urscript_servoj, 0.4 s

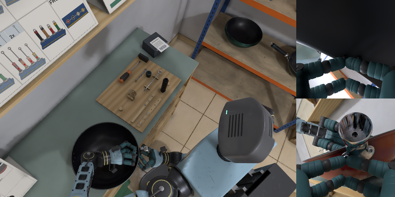R joints -29 -6 -42 88 139 -40 -55, 262 193 62, 53 79 32, 84 -44 -32, 0, tips 19 -7 109, 19 9 109, -19 6 110, -19 -7 113. L joints 72 79 -113 109 -20 69 3, 274 175 95, -35 -91 -22, 80 -16 -58, 0, tips 19 7 109, 19 -7 109, -19 -6 109, -19 6 108. Torso joints 726. Base. Camera 105 348 1090, 32 -34 -88, -60 -80 9
servoj([-0.5080, -0.1082, -0.7331, 1.5280, 2.4281, -0.6916, -0.9515]) # right
rq_move(255) # right
set_thumb([0.019, -0.007, 0.109]) # right
set_index([0.019, 0.009, 0.109]) # right
set_middle([-0.019, 0.006, 0.110]) # right
set_ring([-0.019, -0.007, 0.113]) # right
servoj([1.2642, 1.3736, -1.9665, 1.9066, -0.3520, 1.2065, 0.0522]) # left
rq_move(255) # left
set_thumb([0.019, 0.007, 0.109]) # left
set_index([0.019, -0.007, 0.109]) # left
set_middle([-0.019, -0.006, 0.109]) # left
set_ring([-0.019, 0.006, 0.108]) # left
set_torso([0.726])
set_base([0.000, 0.000, 0.0000])

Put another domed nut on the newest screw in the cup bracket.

servoj([-0.5064, -0.1083, -0.7346, 1.5291, 2.4270, -0.6884, -0.9494]) # right
set_thumb([0.019, -0.004, 0.107]) # right
set_index([0.019, 0.004, 0.106]) # right
set_middle([-0.019, 0.003, 0.108]) # right
set_ring([-0.019, -0.005, 0.112]) # right
servoj([1.2126, 1.2081, -1.9082, 1.7515, -0.3912, 1.4861, -0.9502]) # left
set_thumb([0.019, 0.004, 0.106]) # left
set_index([0.019, -0.002, 0.105]) # left
set_middle([-0.019, -0.003, 0.107]) # left
set_ring([-0.019, 0.004, 0.106]) # left
set_base([0.000, 0.000, -0.0001])
